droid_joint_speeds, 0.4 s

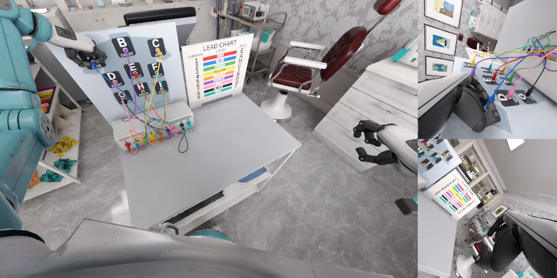R joints -4 26 37 141 56 -68 -16, 417 -357 286, 59 3 -81, 77 27 58, 13, tips 18 27 107, 18 67 107, 7 43 74. L joints 68 43 0 66 54 -94 -74, 595 508 363, 41 30 -86, -59 81 0, 5, tips 22 -32 107, 18 -58 108, 6 -45 63. Torso joints 349. Base. Head 9 52. Camera 128 11 598, 61 9 -79, 15 -99 0

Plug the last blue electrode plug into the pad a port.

[0.00, 0.00, 0.00, 0.00, 0.00, 0.00, 0.00, 0.86, 0.000, 0.000, 0.000, 0.000, 0.000, 0.000, 0.000, 0.000, 0.000, -0.08, 0.04, 0.07, 0.30, 0.05, -0.12, 0.16, 0.82, -0.011, 0.017, -0.002, -0.004, -0.024, -0.001, 0.000, 0.005, 0.020, 0.000, 0.000, 0.000, 0.000, 0.00, 0.00]
